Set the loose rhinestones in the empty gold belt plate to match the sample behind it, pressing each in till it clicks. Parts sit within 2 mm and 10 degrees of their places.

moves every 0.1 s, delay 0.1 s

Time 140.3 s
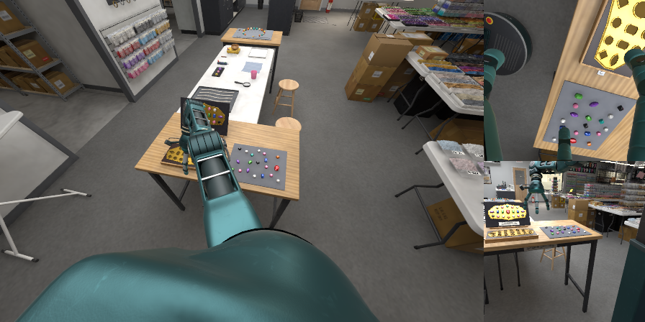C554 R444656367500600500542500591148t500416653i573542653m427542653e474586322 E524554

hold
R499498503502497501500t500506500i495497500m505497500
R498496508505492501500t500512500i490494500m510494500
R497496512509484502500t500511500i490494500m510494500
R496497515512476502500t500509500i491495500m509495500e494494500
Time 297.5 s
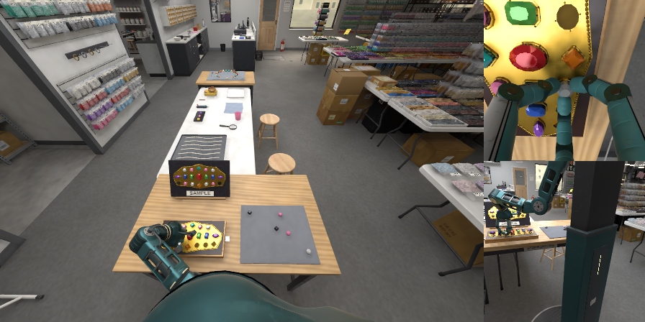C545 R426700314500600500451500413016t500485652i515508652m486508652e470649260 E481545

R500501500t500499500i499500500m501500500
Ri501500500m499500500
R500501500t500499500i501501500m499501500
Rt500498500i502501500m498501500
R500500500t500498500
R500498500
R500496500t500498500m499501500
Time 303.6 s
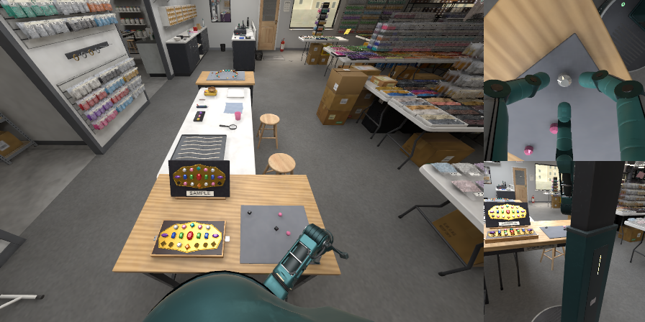C545 R575701308500600500408500462042t500471652i525515653m474515653e510651258 E481545

hold
R500510500t500502500i497498500m503498500
R500519500t500508500i492495500m507496500
R499518500t500512500i489494500m511494500
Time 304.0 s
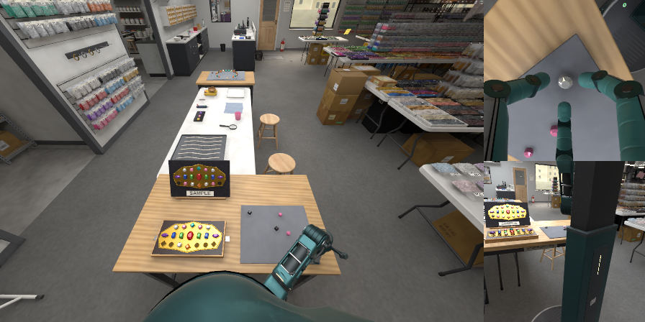C545 R575705309500600500408500462036t500474652i522513653m477513653e510651258 E481545

R499509500t500512500i490494500m511494500
R499503500t500505500i494497499m505497499
Rt500502500i498499499m502499499
Rt500503498i494497497m505497497
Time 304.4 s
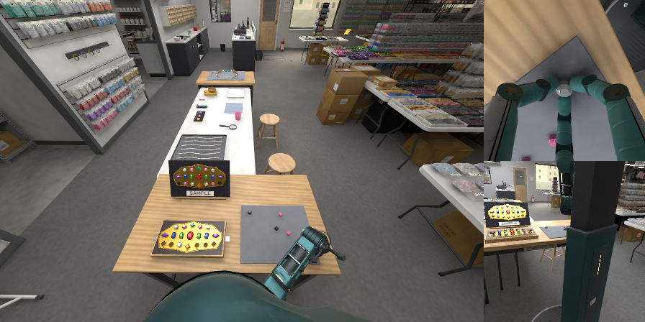C545 R575707309500600500408500462018t500483653i515508653m485509653e510651258 E481545

Rt500508496i489494494m511494494
R500501500t500510495i486492493m514492493
Ri487492493
hold
hold
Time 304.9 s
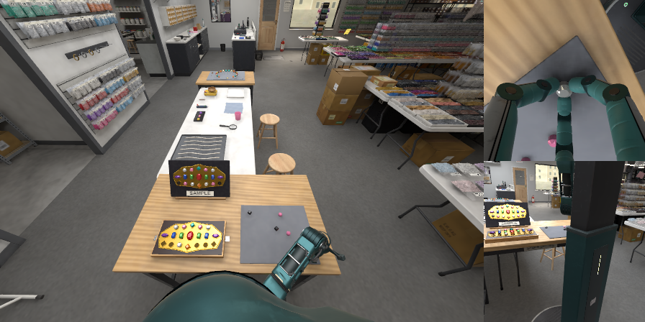C545 R575707309500600500408500462015t500484652i513508652m486508652e510651257 E481545

R495491500m512493493
R488482501500499500500
R471475502500497500500
R454474502499494500500
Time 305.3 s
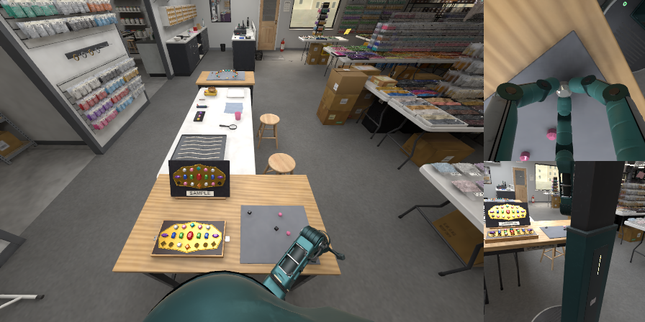C545 R573704309500600500408500461015t500484652i513508652m486508652e508652256 E481545

R442478502499493501500
R436483502500492501500
R434487502500492501500
R433490503500492501500
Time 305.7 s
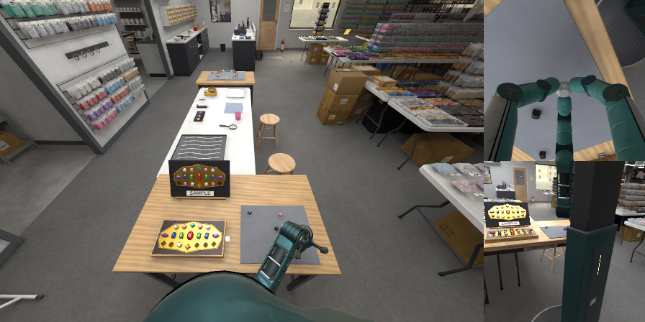C545 R551694310501600500412501453015t500484652i513508652m486508652e498654249 E481545

R433493503500492501500
R433494503500492501500
R433495503500492501500
R432497503499491501500
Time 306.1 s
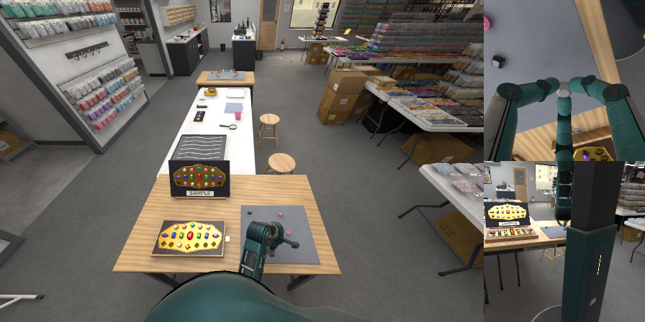C545 R520690311501600500419501442015t500484652i513508652m486508652e493654239 E481545

R432498503499491501500
R431499503500492501500
R431500504500492502500
R431501504500492502500
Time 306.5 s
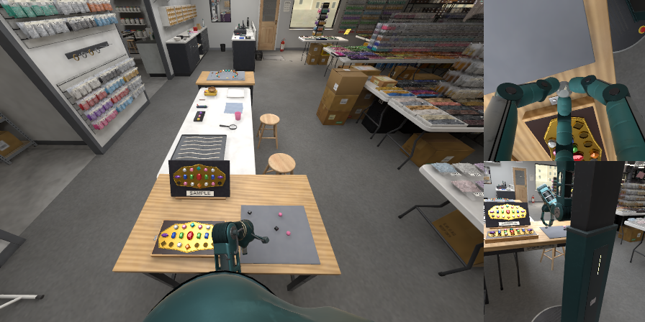C545 R491689312501600500427501432015t500484652i513508652m486508652e494654241 E481545

R431502503499492501500
R432503503499491501500
R435505504500492501500
R439507503500493501500
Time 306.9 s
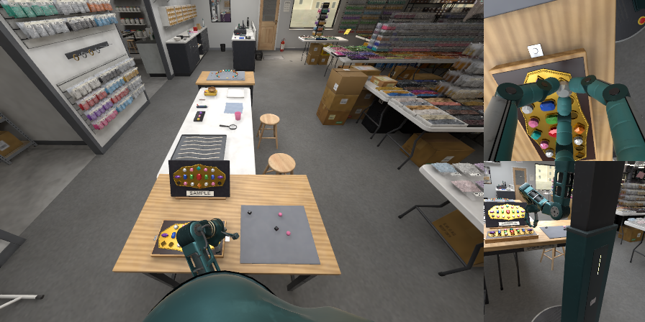C545 R467690313501600500434501425015t500484652i513508652m486508652e490654248 E481545

R453509502500494501500
R469509501
R486506501500498501500
hold
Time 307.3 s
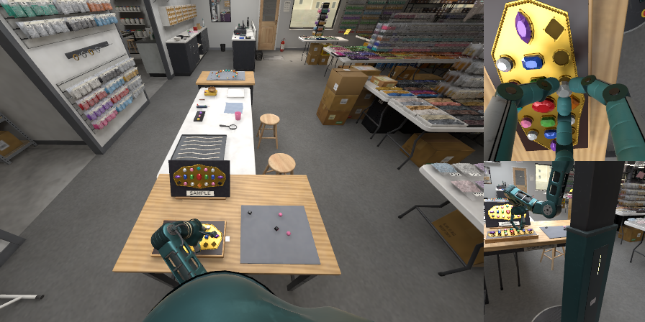C545 R447694314501600500440501420015t500484652i513508652m486508652e482652254 E481545

R500500500i488492493m511492494
R500500500
R499502500
R500509500500498501500
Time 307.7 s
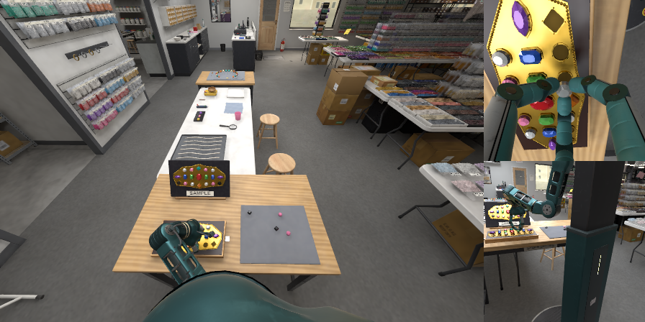C545 R446694314500600500441500419015t500484652i513508652m486508652e481652255 E481545

R501516500500496500500
R502515499499497500500
R500508500t500510495i488492493m511492494
R500503500i488492493m511492494
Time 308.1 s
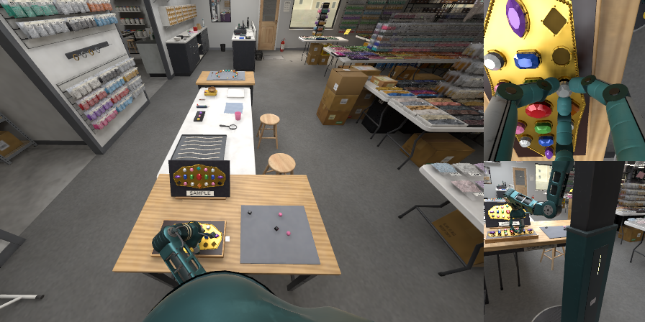C545 R446699314500600499444499417015t500484652i513508652m486508652e483653254 E481545

Ri488492493m511492494
Ri488492493m511492493
Ri488492493m511492493
Rt500507496i491494495m509494495
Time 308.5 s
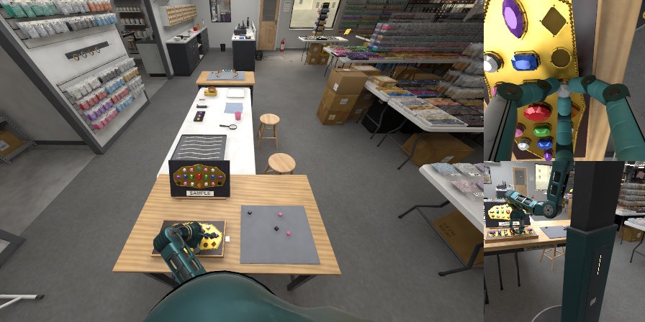C545 R446700314500600499444499417015t500484652i513508652m486508652e483653253 E481545

R500501500t500502499i497498499m503498499
Rt500499500i501500500m499500500
R500501500t500499500i501501500m499501500
R500501500t500498500i501501500m499501500
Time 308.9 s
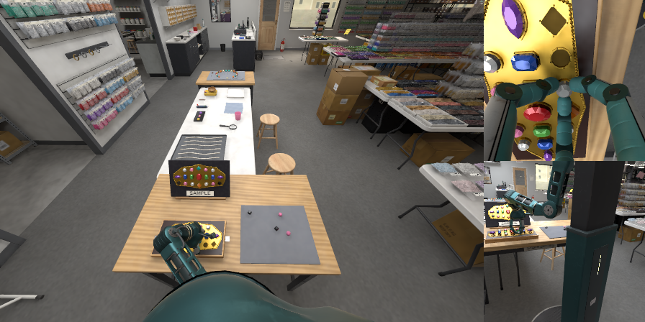C545 R446700314500600500444499417017t500483652i514508652m485509652e483653253 E481545

Rt500498500i502501500m498501500
R500500500t500498500
R500498500t500499500
R500495500t500499500i502501500m499501500
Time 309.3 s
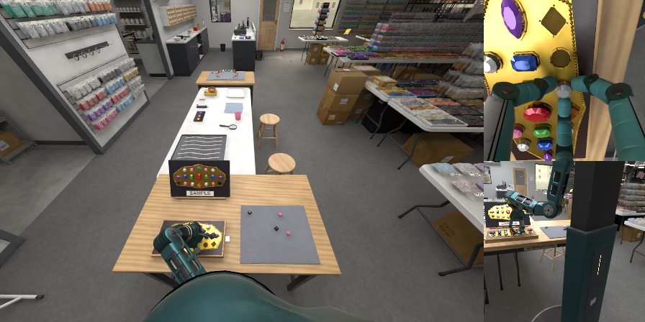C545 R446700314500600499444499417022t500481652i516509652m483510652e483653253 E481545

R500489500t500499500i502501500
R500484500t500498501
R500488501
hold
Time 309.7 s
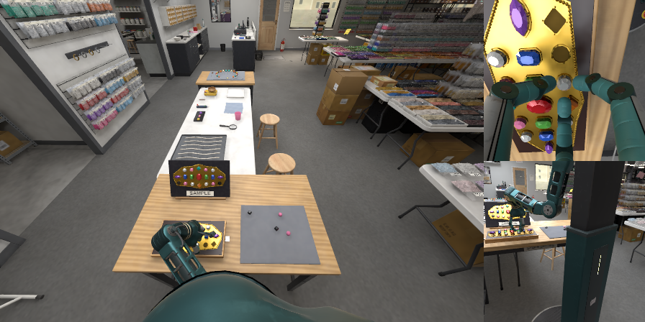C545 R446695314500600500444500417025t500479652i518510652m482510652e482652254 E481545

R500500500m499500500
hold
Rt500503500i498499500m502499500
R500501500t500506500i496498500m504498500
Ri496498500
R500502500t500506500i496497500m504498500
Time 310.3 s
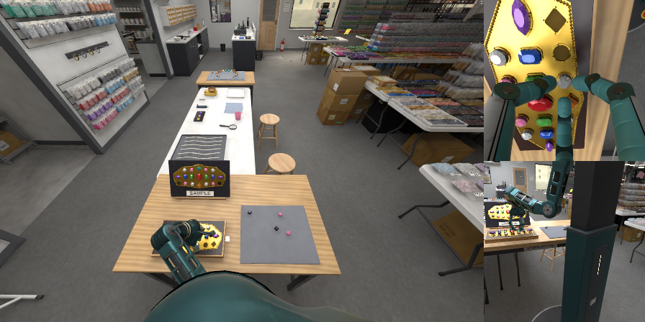C545 R446695314500600500444500417020t500483653i516509653m484509652e482652254 E481545

Rt500506500i496497500m504498500
R500502500t500506500i496497500m504498500
Rt500506500i495497500m504498500
R500501500t500506500i495497500m504498500
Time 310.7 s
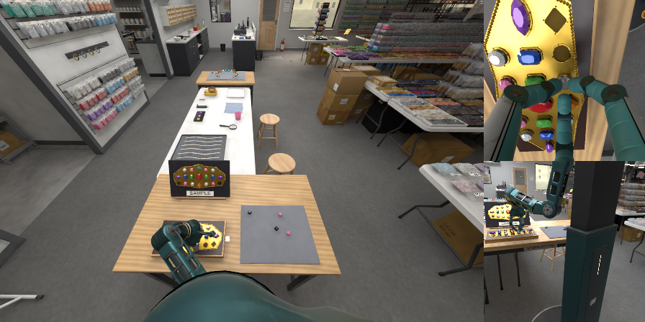C545 R446696314500600500444499417008t500490653i511506653m488507652e482652254 E481545

R500502500t500505500i495497500m504498500
R500505500i495497500m504497500
R500508500i495497499m505497500
R500510499t500503499i497498498m502499499
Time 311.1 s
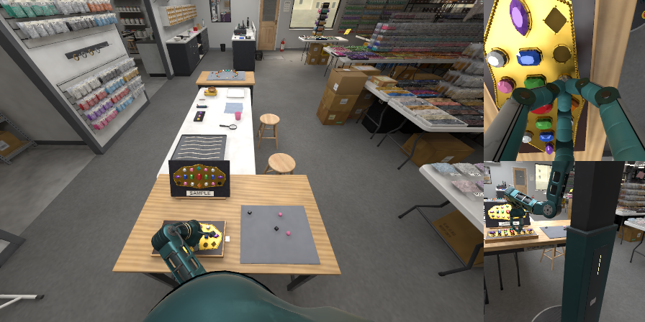C545 R446697314500600500444500417001t500494654i508505654m491505653e482652254 E481545

R499513500t500508496i490494494m508495495
hold
hold
R500504500m507496495
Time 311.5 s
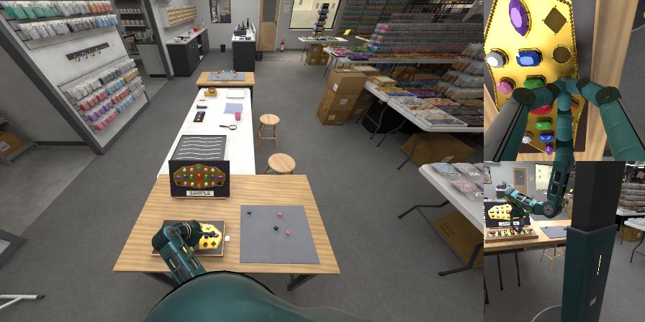C545 R445697315499600501444500417001t500494653i509505654m492505653e481653255 E481545

R501496500t500500498i496498496m502499497
R507490503t500487500i509505499m491505500
R516486507t500480500i517510500m483510501
R532487512501501500500t500480500i517510501m484509501
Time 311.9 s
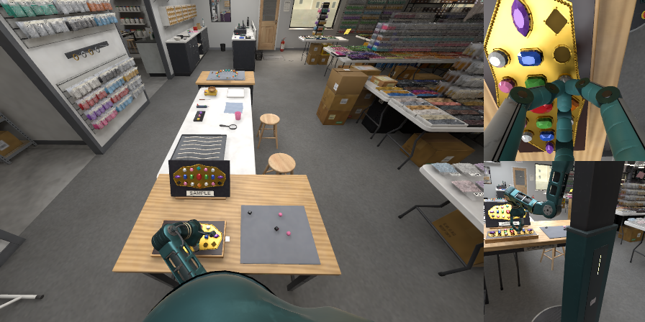C545 R448695314500600499444499417003t500491652i509505652m491505652e483652253 E481545

R547489517501502500500
R556492521500502500500
R558495523500502500500t500498500m498501500
R559497524500502499500
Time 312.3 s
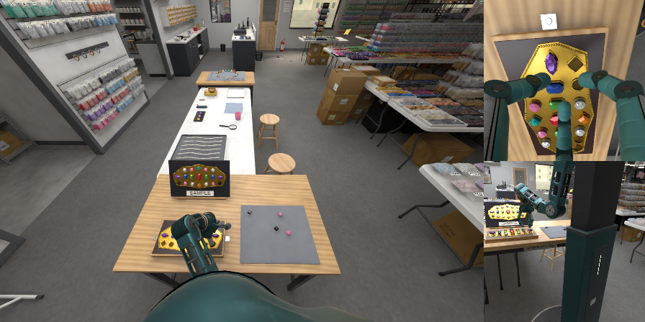C545 R464691321499600500443499418041t500472652i525514653m475514653e487653253 E481545

R560498524501502499500
R560500523501503499500
R560501523
R560502524500502499500
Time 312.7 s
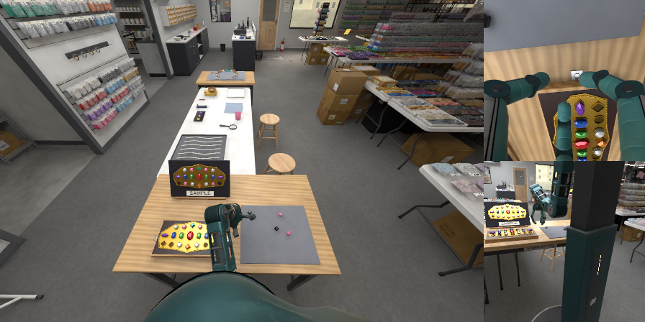C545 R490690331499600500440499420042t500471652i526515653m475515653e491653255 E481545

R560503524500502499500
R560504524501503499500
R560505524501503499500
R560507524
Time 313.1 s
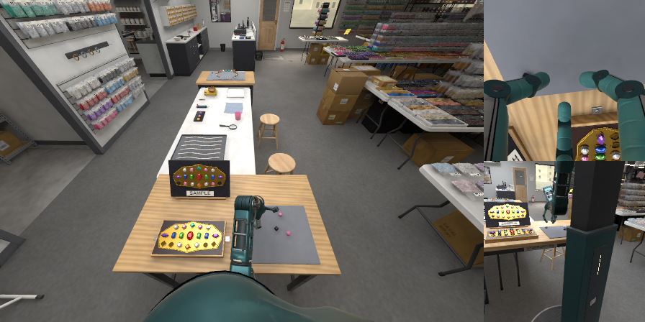C545 R518691341499600500437499423042t500471652i526515653m475515653e498650266 E481545

R559509524501502499500
R556512522501502499500
R551515520500502499500
R536516515500502500500
